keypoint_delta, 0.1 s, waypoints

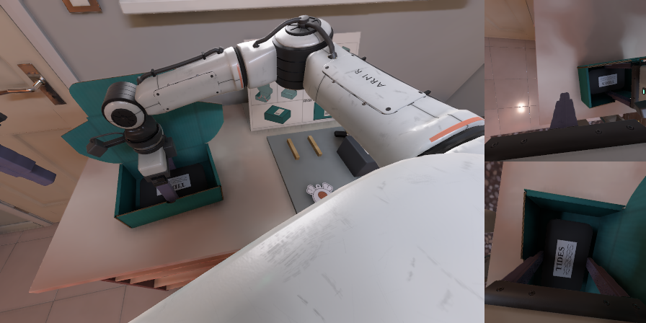R -197 437 269, 0 100 2, -32 -2 95, 108. L -412 313 205, 20 98 7, 92 -21 32, 0. Base. Head -31 52. Camera 1333, 0 78 62, 100 0 0

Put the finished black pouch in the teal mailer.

R501506501500499503500501493 L500500500 B500500500 E502499
